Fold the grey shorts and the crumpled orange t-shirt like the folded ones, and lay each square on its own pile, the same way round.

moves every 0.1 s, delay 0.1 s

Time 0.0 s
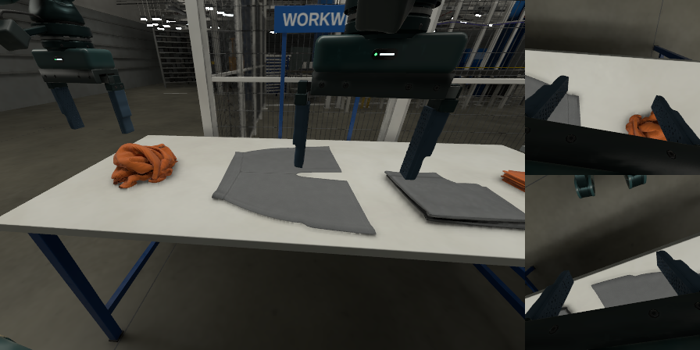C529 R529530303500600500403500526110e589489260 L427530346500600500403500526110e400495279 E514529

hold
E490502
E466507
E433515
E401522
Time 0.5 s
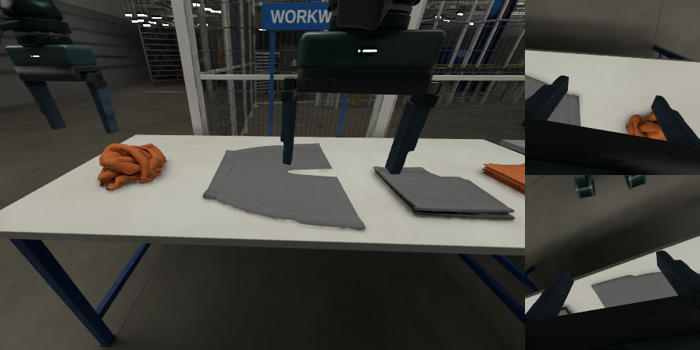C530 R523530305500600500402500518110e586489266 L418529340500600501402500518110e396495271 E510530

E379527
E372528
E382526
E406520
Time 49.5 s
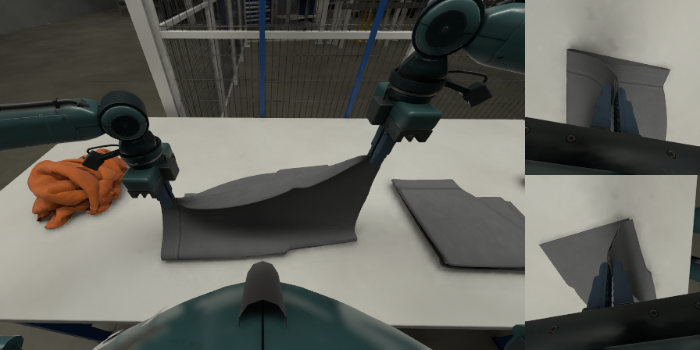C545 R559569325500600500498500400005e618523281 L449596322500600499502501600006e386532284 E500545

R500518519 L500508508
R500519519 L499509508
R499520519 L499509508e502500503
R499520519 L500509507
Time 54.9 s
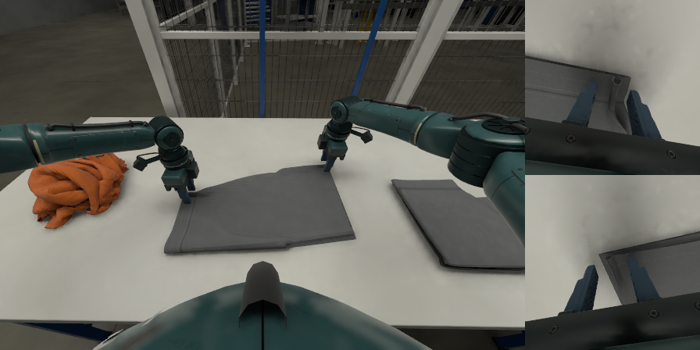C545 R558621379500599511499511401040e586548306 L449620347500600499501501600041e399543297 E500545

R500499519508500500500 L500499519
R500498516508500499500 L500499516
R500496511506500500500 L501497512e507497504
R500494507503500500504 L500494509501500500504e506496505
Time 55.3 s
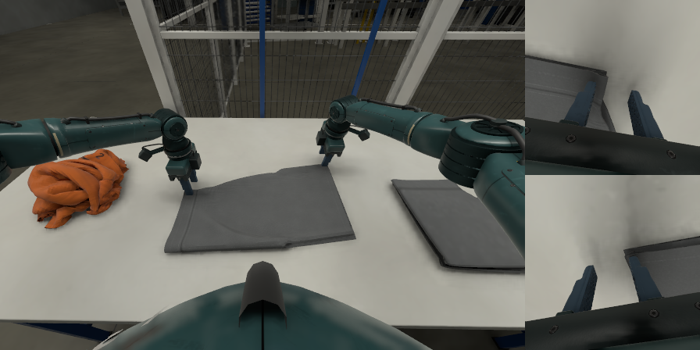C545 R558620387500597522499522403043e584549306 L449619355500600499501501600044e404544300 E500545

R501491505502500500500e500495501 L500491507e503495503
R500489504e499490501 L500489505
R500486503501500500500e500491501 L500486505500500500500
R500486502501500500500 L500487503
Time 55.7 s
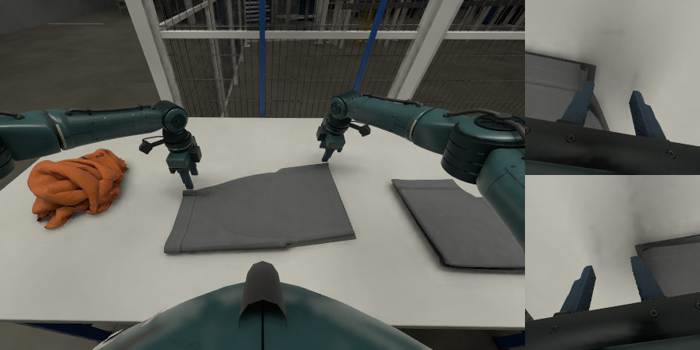C545 R559616390500597526499526403047e584546307 L449615359500600500501500600048e405541301 E500545

R501486501501500500500 L500487502
R500487500501500500503 L500488501500500500503
R499492500 L500492501
hold
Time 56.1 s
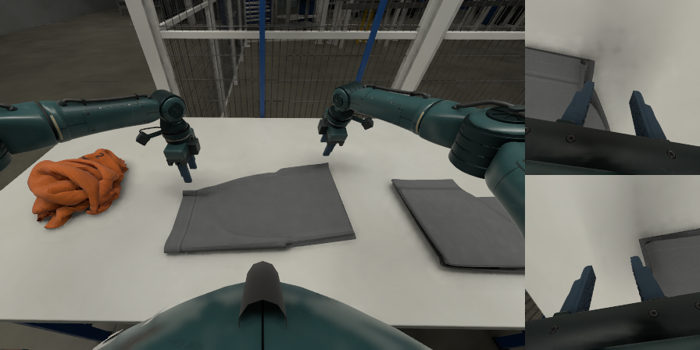C545 R559611390500596527499527404047e585543306 L449610360500600500502500600048e405539301 E500545

hold
R500500500
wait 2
R496498498499496499500 L505498495500496500500
R492495496498492498500 L510496491500492500500
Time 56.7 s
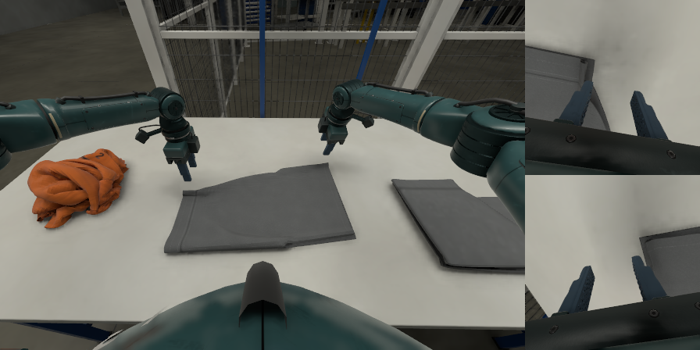C545 R558610390500596527499527404050e585543306 L449609360500600500502500600051e405539301 E500545

R489494495498490498500 L512495489500490500500
R489494494498489498500 L512495489500489500500
R488494494498489498500 L513495488500488500500
R488494493498489498503 L514495487500488500503
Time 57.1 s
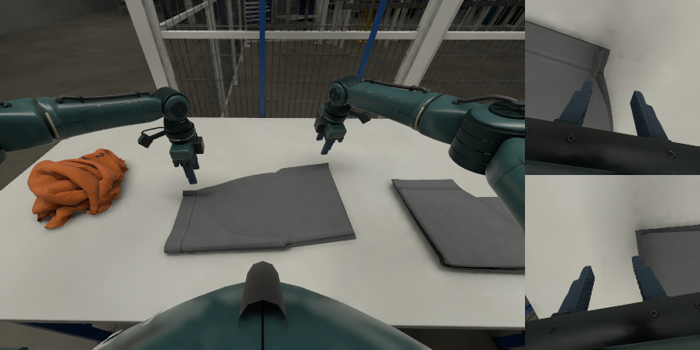C545 R555608388500597525511525404050e584542307 L453607356500600499489501599051e405537301 E500545

R487495493497488498500 L515495487500488500500e502494501
R487495493497487497500 L516495486500487500500e503491501
R487495492497486497500 L517496485500486500500e504493502
R485495492497485497500 L519496484500486500500e505497503
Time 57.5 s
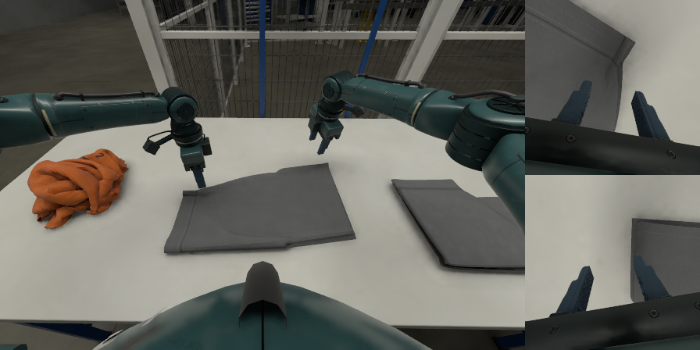C545 R549605385499598520532520407053e582541307 L461604349500600500468500595054e405535301 E500545

R483496492497485497500 L520496484500485500500
R483497491497484497503 L521497483500483500503
R483497490496483497500 L522497483500483500500
R482498490496483497500 L523498482500483500500
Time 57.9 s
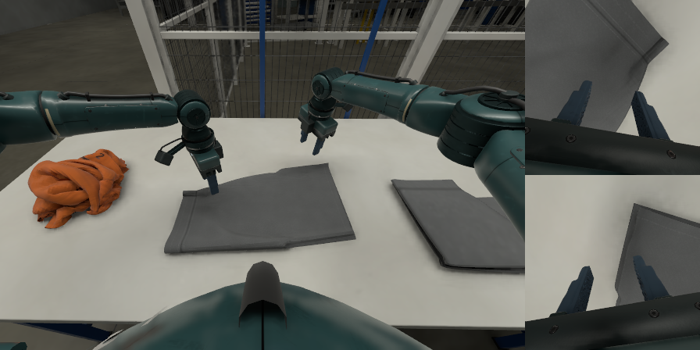C545 R542603381499599515553513417056e579540308 L469603342500600500447500585054e408534302 E500545

R481499490497483497500 L524499481500482500500
R479500489497482497500e488497502 L526500480500481500500
R478501489498482498500e488497503 L529501479500481500500
R475502488498482499500e489499502 L531502478500482500500e520496508
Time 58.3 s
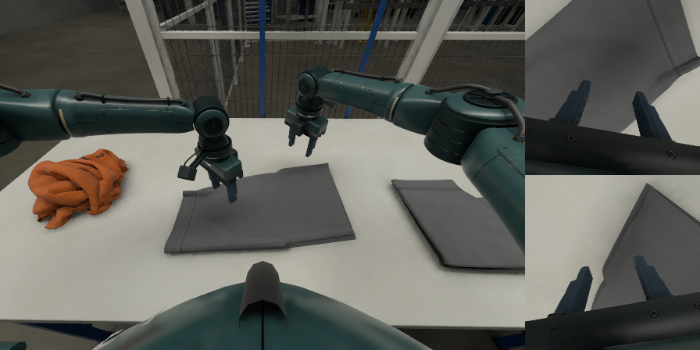C545 R533603377500600510575506434056e574539309 L480603334500600500426500567057e413533305 E500545

R475503488498482499500 L532502477500482500500
R474503487498482499500 L533502477500482499500
R475504488498483499500 L532503478500482499500
R477505489498484500503 L530503480500483500503
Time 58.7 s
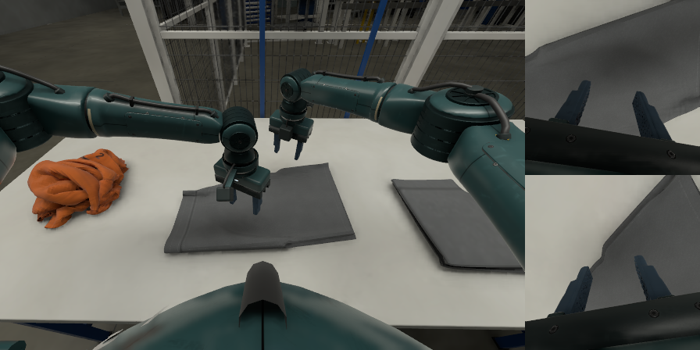C545 R522604372500600506590503457056e569539310 L494604323500600500410500544057e423532308 E500545

R480505490498484500500 L526504482500484500500
R483505492498485499500 L522504485500484500500e520500504
R486506494498486499500 L517504489500485500500e518500503
R490507495498487499500 L513505492500486499500e514502502
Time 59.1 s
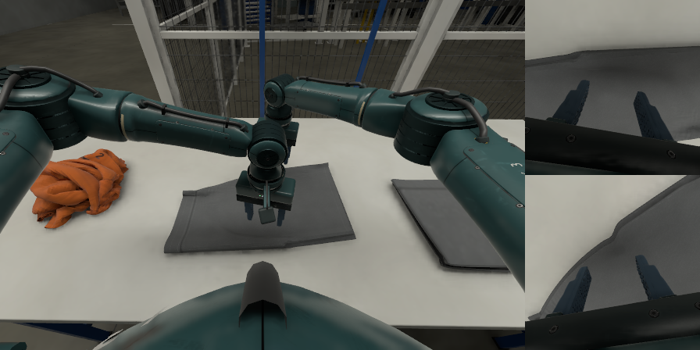C545 R513605368499600503597502477059e563541311 L505605316500600500403500523060e433532311 E500545

R493506496499487499500 L509506494500487499500e508502501
R496506498499488499500 L505506496500489500500
R498510499499492500500 L503508498500493500500
R500514500 L501513500500497500500
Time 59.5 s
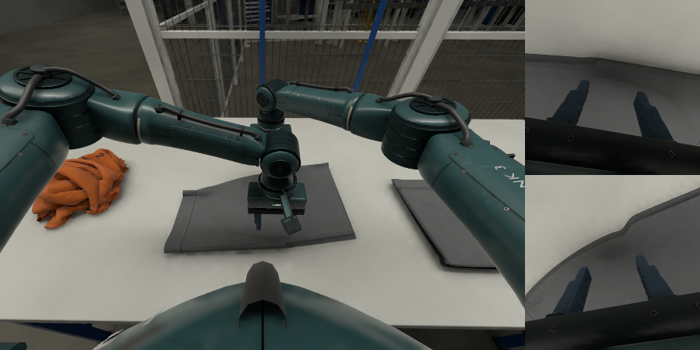C545 R509608366500600500600500500059e559543311 L510607312500600500400500501060e438533311 E500545

R501519500 L500518500
R500520500 L500520500
R500513500 L500513500
hold
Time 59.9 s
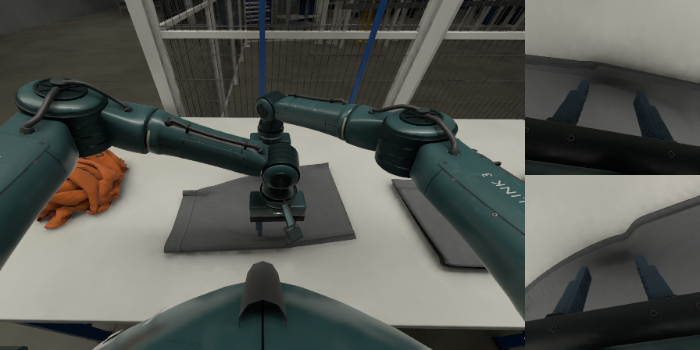C545 R509616366500600500600500502059e558547310 L510615312500600500400500498060e439537312 E500545

R500500500
hold
L500501500
R500504500 L500504500
R500508500 L500508500
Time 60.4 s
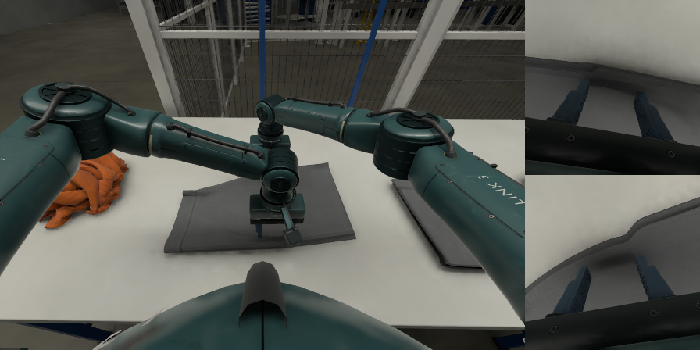C545 R509617366500600500600500502059e558548310 L510616312500600500400500498060e439538312 E500545

R500510500e495502501 L500510500
R500510500 L500510500
R500509500 L500509500
R500509500 L500509500
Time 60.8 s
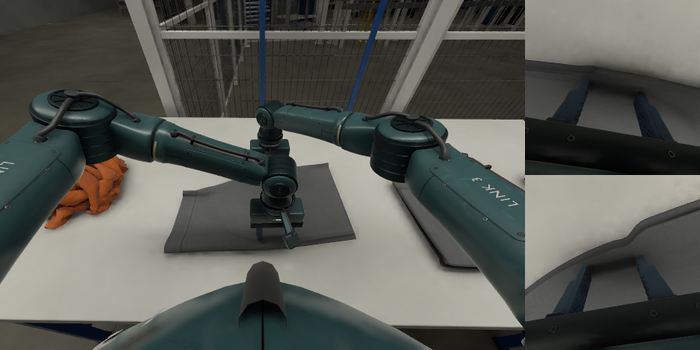C545 R509621366500600500600500502059e557549310 L510620312500600500400500498060e440540312 E500545

R500505501 L500506500
R500502500
hold
hold
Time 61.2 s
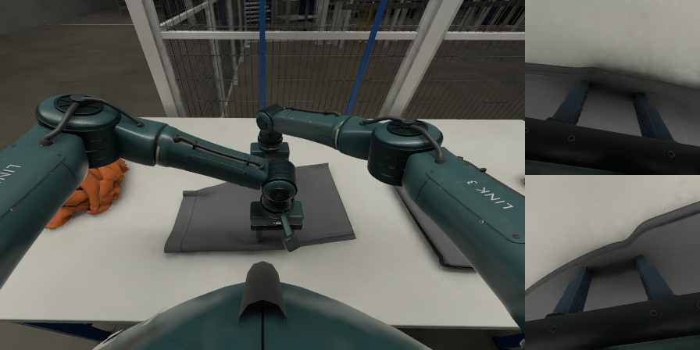C545 R509623366500600500600500502059e556551310 L511622312500600500400500498060e440542312 E500545

hold
hold
R500501500500500500493 L500502500500500500493
hold
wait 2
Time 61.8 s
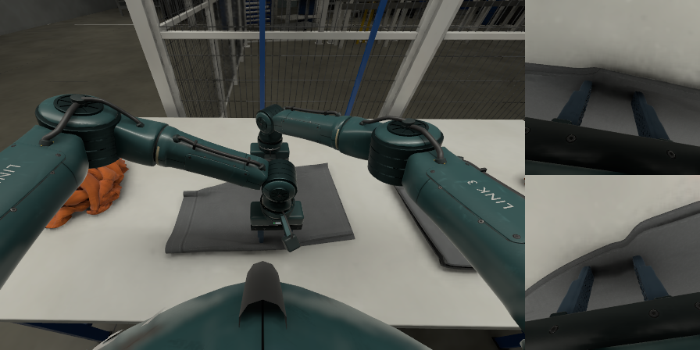C545 R509623366500600500600500502053e556551310 L511622312500600500400500498053e440542312 E500545

R500502500500500500496 L499502500500500500496
hold
hold
R500501500499500500494 L500502500499500500493
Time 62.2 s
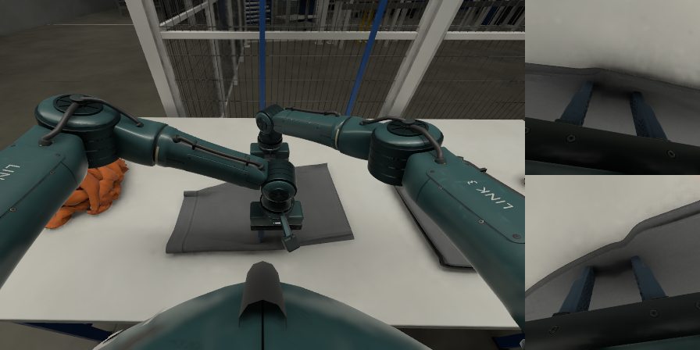C545 R509623366500600500600500502049e556551310 L510622312500600501400500498050e440542312 E500545

hold
R499502500
hold
hold
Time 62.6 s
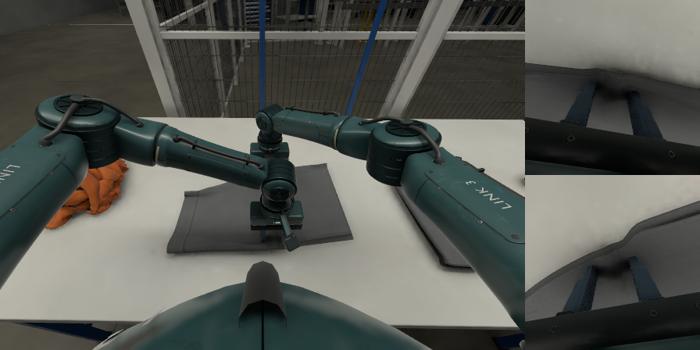C545 R509623366500600500600500502043e556551310 L511622312500600500400500498043e440542312 E500545

R500502500500500501495 L499502500500500500496
hold
R500502500500500500500
R500502500500500500494 L500502500500500500493
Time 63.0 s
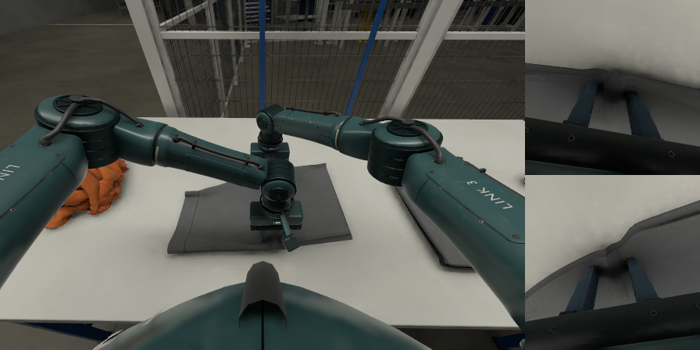C545 R509623366500600500600500502039e556551310 L510622313500600500400500498040e440542312 E500545

hold
hold
hold
R500502500500500500495 L499502500500500500495
hold
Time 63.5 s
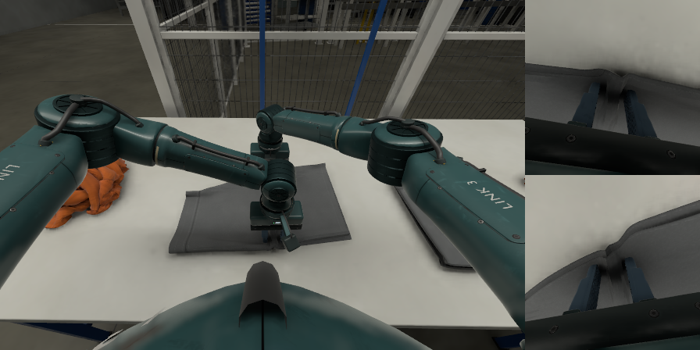C545 R509623366500600500600500502033e556551310 L511622313500600500400500498033e440542312 E500545

hold
R500502500500500500494 L500502500499500501494
hold
L499502499500500500500
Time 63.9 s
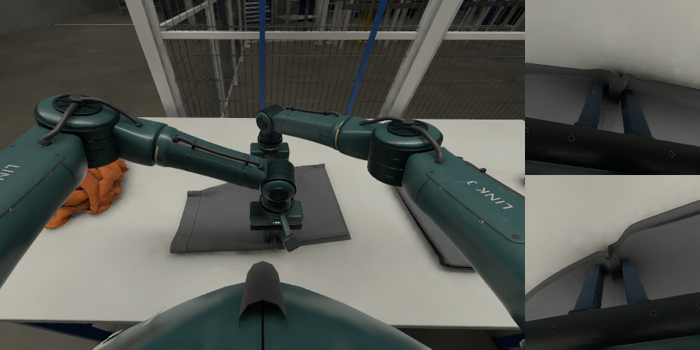C545 R509623366500600500600500502024e556551310 L511622313500600500400500498024e440542312 E500545

L499502499
R500502500500500500495 L499503500500500500494
hold
hold
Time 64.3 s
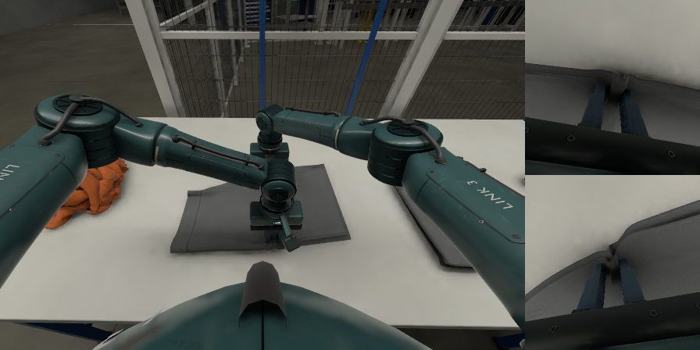C545 R509623366500600500600500502020e556551310 L511622312500600501400500498020e440542312 E500545

hold
R501502501500500500493 L499502500499500501494
hold
R501503500500500500492 L500503500500500500500
hold
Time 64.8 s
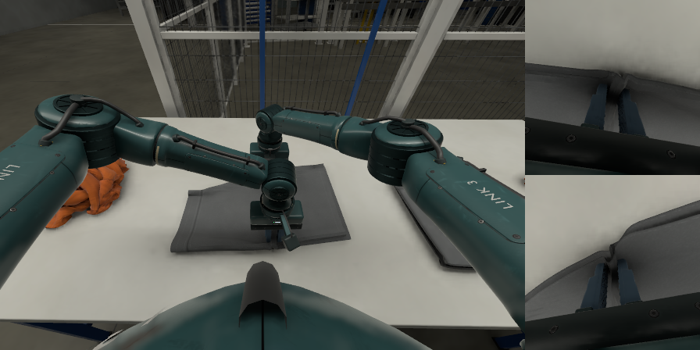C545 R509623366500600500600500502015e556551310 L511622313500600500400500498016e440542312 E500545

R502504501499500499497 L499503500500500500492
L499503500500500500492
L499503500499500501496
R501504500500500500507 L499503500499500501500
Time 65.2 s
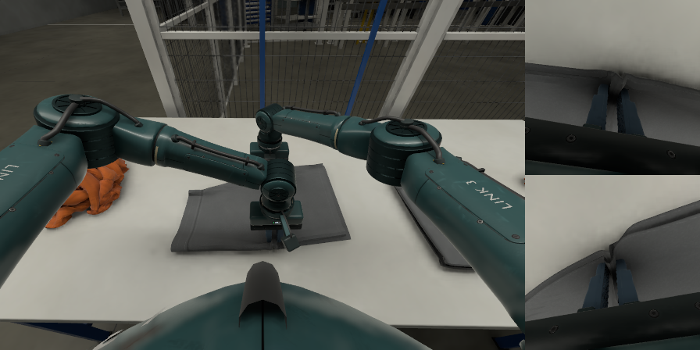C545 R509623366500600500600500502012e556551310 L511622313501600501400501498014e440542312 E500545

L500503500500500500495
hold
hold
R501504500500500499490 L500503500499500501490
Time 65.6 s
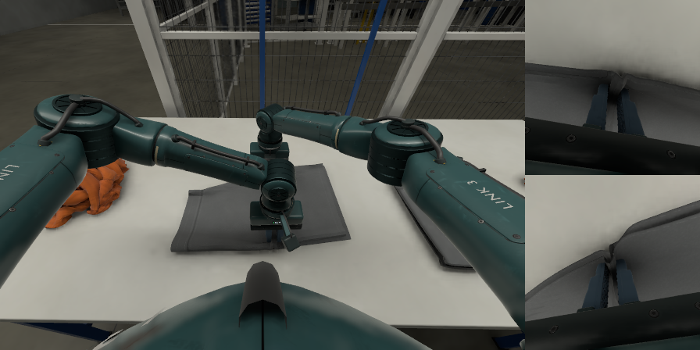C545 R509623366499600500600501502012e556551310 L511622313500600501400500498014e440542312 E500545

hold
L499504500500500500494
R502505501500500500496
hold
